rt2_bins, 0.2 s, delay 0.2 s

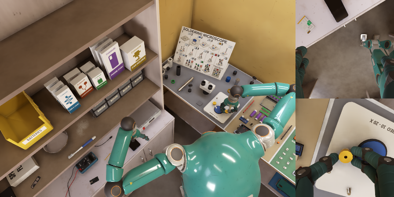R 367 -228 45, 0 1 -100, 51 86 1, 21, tips 0 -19 145, 12 19 147, -12 19 147. L 223 421 205, 0 0 -100, 0 -100 0, 126, tips 0 75 145, 12 -74 147, -12 -74 147. Base. Camera -253 332 1350, 55 -3 -84, -19 -98 -9

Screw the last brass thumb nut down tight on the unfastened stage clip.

0 128 128 128 128 129 83 249 128 127 127 128 128 127 128 127 128 128 128 128 128 128 128 0 128 128 128 128 128 128 128 128 128 128 128 128
